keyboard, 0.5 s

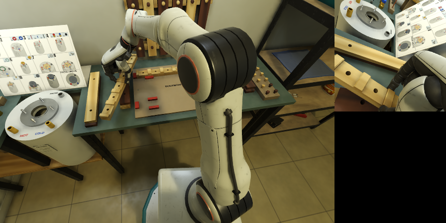R -229 516 558, 4 100 -1, -99 5 16, 17, tips 22 40 176, 22 95 177, 9 61 91, -14 58 82, -31 59 74. Camera 603, 0 82 58, 100 0 0

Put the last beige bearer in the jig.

> d105 r1 s5 k1 e26 l3 x14 index 0 -1 0 middle 0 3 -2 ring 0 3 -2 little 0 1 -1
